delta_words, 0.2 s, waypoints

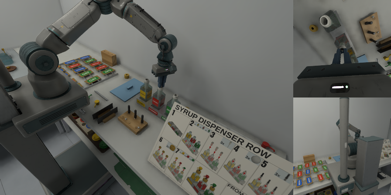R 107 451 650, 0 100 0, -91 0 -42, 10. Base. Camera 648, 4 64 76, 100 -6 0

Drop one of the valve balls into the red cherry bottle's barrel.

R up 1 tipaway 0 open 14 B500500500
